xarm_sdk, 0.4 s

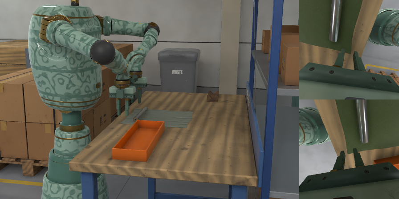R 306 -119 905, 1 -1 -100, 100 0 1, 26. L 306 113 909, 1 1 -100, -100 1 -1, 26. Base. Camera 793 -1745 1359, -21 95 -23, 98 22 0
right.set_servo_cartesian([305.6, -119.2, 905.1, 179.6, 0.7, 89.9])
right.set_gripper_position(202)
left.set_servo_cartesian([305.5, 113.4, 908.6, -179.7, 0.3, -90.4])
left.set_gripper_position(203)
base.move(0.0, 0.0, 0.0)

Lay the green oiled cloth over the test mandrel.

right.set_servo_cartesian([306.8, -114.3, 875.9, 179.8, 0.7, 90.3])
left.set_servo_cartesian([307.5, 112.1, 875.0, -179.7, 0.2, -90.4])
base.move(0.0, 0.1, 0.0)
